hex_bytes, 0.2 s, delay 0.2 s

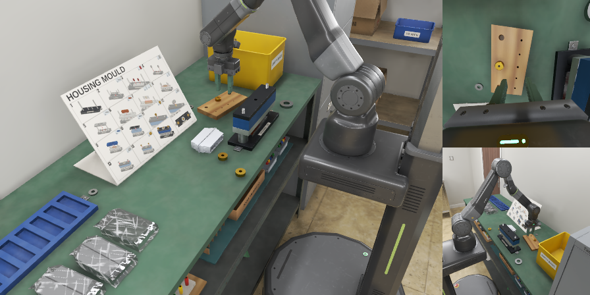R -3 670 1300, 1 100 0, 88 -1 -48, 38. Base. Camera 761, -1 59 81, 100 2 0

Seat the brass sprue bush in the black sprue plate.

86776387D800800800A7D800800800
